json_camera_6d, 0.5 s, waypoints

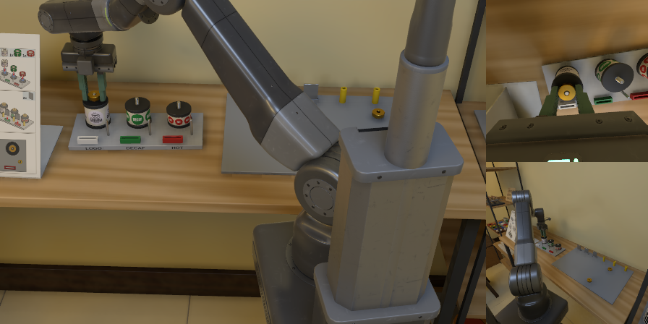R -338 -153 1607, -2 78 62, 100 4 -2, 29. Base. Camera 975, 1 -78 -62
{"arm": {"position": [-0.338, -0.153, 1.607], "rotation": [0.047, -0.619, 0.784, 0.999, 0.044, -0.025], "gripper": 0.029}, "base": [0.000, 0.000, 0.000]}

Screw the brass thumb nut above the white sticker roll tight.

{"arm": {"position": [-0.335, -0.154, 1.609], "rotation": [0.563, -0.505, 0.654, 0.826, 0.363, -0.430], "gripper": 0.039}, "base": [0.000, 0.000, -0.001]}
